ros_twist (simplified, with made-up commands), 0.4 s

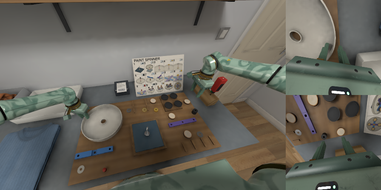R 479 -432 169, 0 0 -100, 100 0 0, 52. L 520 294 48, -1 0 -100, 35 94 0, 30. Base. Head -12 47. Camera 128 -16 604, 67 -14 -73, -20 -98 0

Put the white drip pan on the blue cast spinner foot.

right_twist: {linear: {x: 0.000, y: 0.000, z: 0.000}, angular: {x: 0.00, y: 0.00, z: 0.00}}
right_gripper: {position: 0.052}
left_twist: {linear: {x: 0.000, y: 0.000, z: -0.029}, angular: {x: -0.02, y: 0.00, z: -0.02}}
left_gripper: {position: 0.030}
cmd_vel: {linear: {x: 0.000, y: 0.000}, angular: {z: 0.000}}
head: {pan: 0.00, tilt: 0.00}
